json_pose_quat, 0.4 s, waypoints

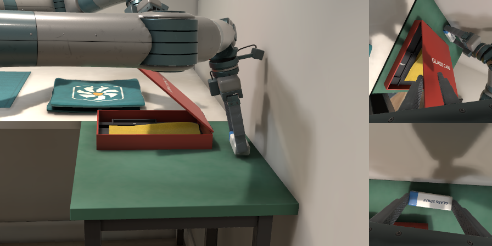R 739 -73 830, 24 -4 -97, -20 -98 0, 110. L 552 148 982, 2 -70 -71, 52 -60 61, 38. Base. Camera 279 -1252 1255, 25 92 -30, 97 -25 4
{"right": {"position": [0.739, -0.073, 0.830], "rotation": [0.010, 0.987, -0.100, 0.123], "gripper": 0.110}, "left": {"position": [0.552, 0.148, 0.982], "rotation": [0.368, 0.890, 0.251, -0.093], "gripper": 0.038}, "base": [0.000, 0.000, 0.000]}

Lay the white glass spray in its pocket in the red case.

{"right": {"position": [0.739, -0.073, 0.858], "rotation": [0.012, 0.987, -0.104, 0.121], "gripper": 0.102}, "left": {"position": [0.552, 0.148, 0.983], "rotation": [0.368, 0.890, 0.252, -0.093]}}
